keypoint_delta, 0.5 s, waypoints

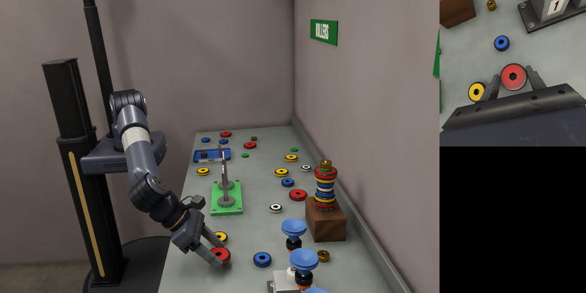R -51 538 686, 65 76 -5, -7 0 -100, 57. Base. Camera 580, -3 36 93, 100 9 0

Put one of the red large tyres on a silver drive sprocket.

R509375624487501521511502533 B500500500
